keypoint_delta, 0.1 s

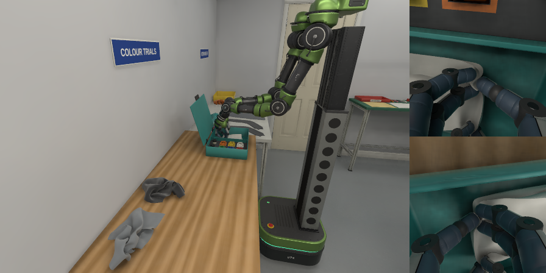R 148 599 1496, 16 98 -9, 96 -18 -20, 0, tips 0 -7 145, 12 6 145, -12 5 147. L 129 601 1404, 18 98 2, -96 18 21, 0, tips 0 7 143, 12 -10 143, -12 -5 147. Base. Camera 1494, 0 38 92, 100 0 0

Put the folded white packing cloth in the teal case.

R499502500498499500498500500t500521488i500487494m500483492 L499502500499500501499500501t500485492i500505498m500518491 B500500500
